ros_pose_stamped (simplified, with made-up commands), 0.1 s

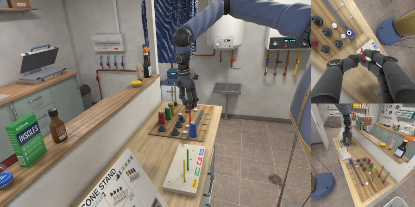R 609 -257 1120, -10 -2 -99, -76 65 7, 0, tips 0 -11 176, 15 9 178, -15 3 176. Base. Camera 376 784 1600, 35 -85 -39, -94 -35 -7
pose: {position: {x: 0.6092, y: -0.2567, z: 1.1205}, orientation: {x: 0.420, y: -0.906, z: -0.014, w: 0.050}}
gripper: {position: 0.0000}
thumb: {thumb_x: 0.0000, thumb_y: -0.0112, thumb_z: 0.1757}
index: {index_x: 0.0152, index_y: 0.0092, index_z: 0.1779}
middle: {middle_x: -0.0152, middle_y: 0.0034, middle_z: 0.1762}
base: {forward: 0.0000, left: 0.0000, turn_left: 0.000}

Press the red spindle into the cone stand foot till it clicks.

pose: {position: {x: 0.5956, y: -0.1884, z: 1.1112}, orientation: {x: 0.420, y: -0.906, z: -0.020, w: 0.050}}
thumb: {thumb_x: 0.0000, thumb_y: -0.0060, thumb_z: 0.1735}
index: {index_x: 0.0152, index_y: 0.0025, index_z: 0.1750}
middle: {middle_x: -0.0152, middle_y: 0.0027, middle_z: 0.1761}
base: {forward: 0.0000, left: 0.0001, turn_left: 0.000}
